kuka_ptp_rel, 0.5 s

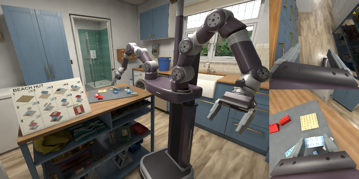R joints 76 45 13 90 75 36 53, 301 -651 98, 62 -16 -77, -25 -97 0, 62. L joints 100 13 26 112 57 52 35, 155 514 183, 67 3 -74, 1 -100 -3, 94. Torso joints 769. Base. Camera 623 759 464, -37 -88 -31, -91 40 -4

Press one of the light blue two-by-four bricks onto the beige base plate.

R: PTP_REL {A1 -12.12, A2 11.33, A3 -5.90, A4 -13.13, A5 -4.89, A6 -4.57, A7 16.82}
R: GRIP(51.0)
